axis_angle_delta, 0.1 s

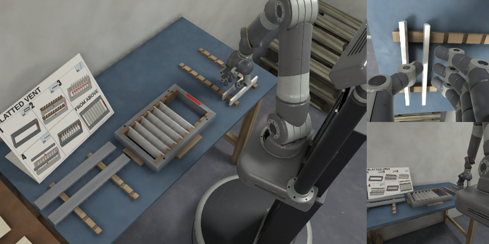R 341 -292 78, 9 -3 -100, 96 -25 10, 15, tips 0 -20 176, 30 19 179, 0 18 178, -30 18 178. Camera 76 880 1392, 22 -54 -81, -89 -46 6

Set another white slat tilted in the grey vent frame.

position: 0.0 0.0 -1.7; gripper: 1.5; thumb: 0.0 0.0 0.0; index: 0.0 0.0 0.0; middle: 0.0 0.0 0.0; ring: 0.0 0.0 0.0
